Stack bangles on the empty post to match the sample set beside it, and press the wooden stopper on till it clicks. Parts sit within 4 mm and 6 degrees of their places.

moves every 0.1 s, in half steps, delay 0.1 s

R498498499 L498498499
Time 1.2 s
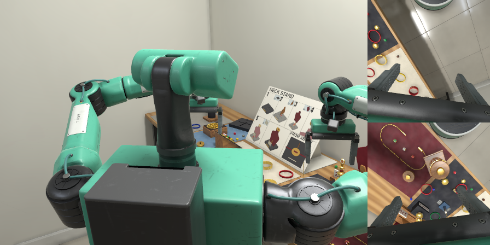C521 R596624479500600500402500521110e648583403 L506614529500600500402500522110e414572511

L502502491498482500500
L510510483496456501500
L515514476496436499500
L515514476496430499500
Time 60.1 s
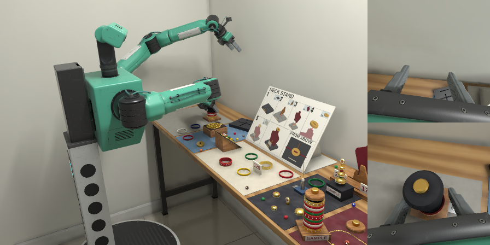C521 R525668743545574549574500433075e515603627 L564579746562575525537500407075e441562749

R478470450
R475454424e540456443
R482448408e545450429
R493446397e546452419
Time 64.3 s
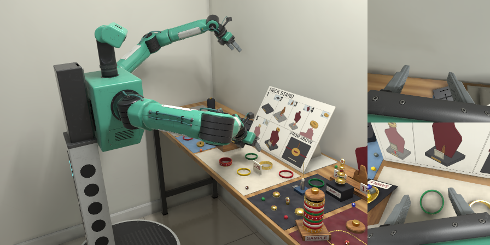C521 R562671609545574550574500433075e514599498 L565579745562575525537500407075e441561748

R500528500
R498528500
R498522500
R498514500
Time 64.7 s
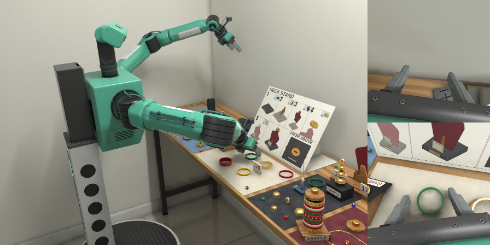C521 R562677609545574550574500433075e515601499 L565579745562575525537500407075e441561748

R498506500
R498502500
hold
hold
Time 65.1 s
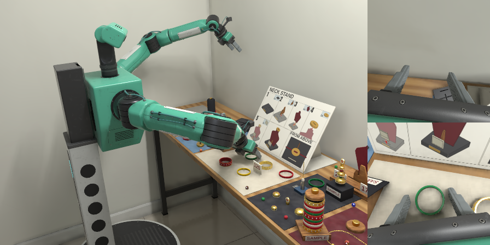C521 R562679609545574550574500433075e516602499 L565579745562575525537500407075e441561748

R498496500500500498480
hold
R498498499
hold
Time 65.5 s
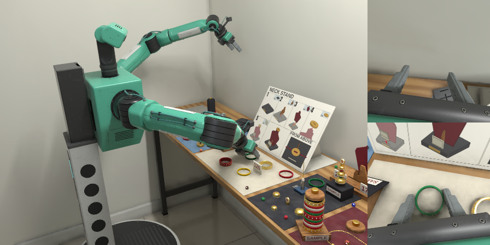C521 R562679609545574549574500432057e516602499 L565579745562575525537500407075e441561748

R498494500
R499470502e503482503 Le507502496
R500442508e500470500
R506420532e512466516 L496498501
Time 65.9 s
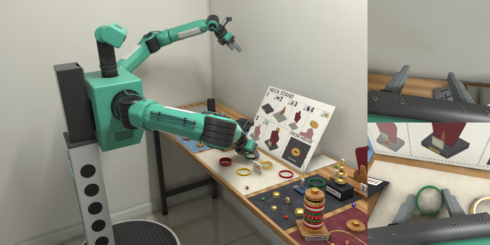C521 R562675609546574549574500433056e515599499 L565579745562575525537500407075e441561748

R512414557e528462538
R516420583e545458565
R515432595e551460582
R511442604
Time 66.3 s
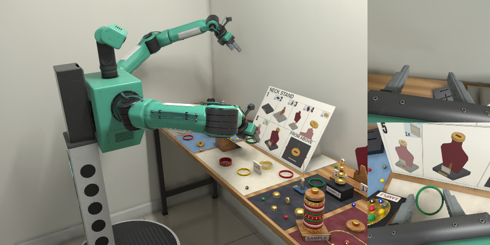C521 R565659622545574549574500433056e523591510 L565579746562575525537500407075e441562748

R506452608
R500460611e546478604
R496464612e539474610
R491468613e533478611
